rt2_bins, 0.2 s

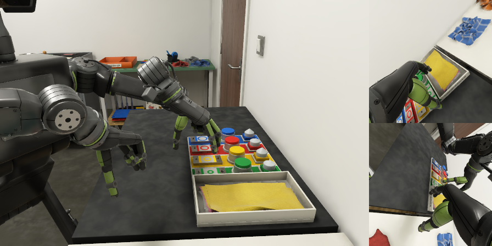R 429 19 165, 25 7 -96, -26 97 0, 90, tips 15 -6 125, 24 99 126, 7 99 125, -10 40 66, -22 39 59. L 479 221 165, 1 1 -100, -92 -39 -1, 90, tips 15 6 124, 24 -100 126, 7 -99 125, -10 -40 66, -21 -39 59. Base. Camera 809 -310 494, -52 76 -38, 83 56 -2

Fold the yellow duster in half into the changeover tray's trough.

0 128 128 128 128 128 128 18 128 128 128 128 128 128 128 128 128 128 128 128 128 128 128 104 129 132 126 129 114 17 128 128 128 128 128 128 128 128 128 128 128 128 128 128 128 128 128 128
